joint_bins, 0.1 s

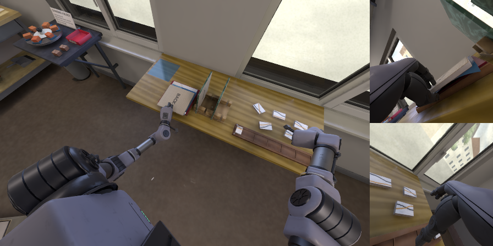R joints 70 3 8 137 33 -136, 806 -288 150, 24 -27 -93, 88 -34 32, 96, tips 15 -12 123, 26 105 124, 5 106 125, -16 106 122, -40 102 103. L joints -10 16 73 -107 -40 128, 480 438 40, 60 52 -61, -53 -32 -79, 18, tips 15 -27 125, 22 -60 125, 5 -60 124, -12 -43 56, -28 -40 51. Torso joints 526. Base. Camera 204 42 797, 31 29 -91, 68 -73 0

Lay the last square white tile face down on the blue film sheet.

128 128 127 128 128 129 255 128 128 128 128 128 128 128 128 128 128 128 128 128 128 128 127 128 129 128 128 128 80 128 128 128 128 127 128 128 128 128 128 129 129 128 128 128 128 128 128 128
